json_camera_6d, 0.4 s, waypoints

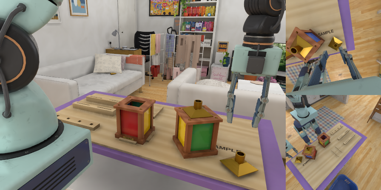R 266 57 536, -1 94 35, 91 15 -38, 48. Base. Camera 406, 0 -94 -34
{"arm": {"position": [0.266, 0.057, 0.536], "rotation": [0.411, -0.316, 0.855, 0.912, 0.150, -0.382], "gripper": 0.048}, "base": [0.000, 0.000, 0.000]}

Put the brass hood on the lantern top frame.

{"arm": {"position": [0.276, 0.132, 0.556], "rotation": [0.410, -0.319, 0.854, 0.912, 0.142, -0.385], "gripper": 0.047}, "base": [0.000, 0.000, 0.000]}
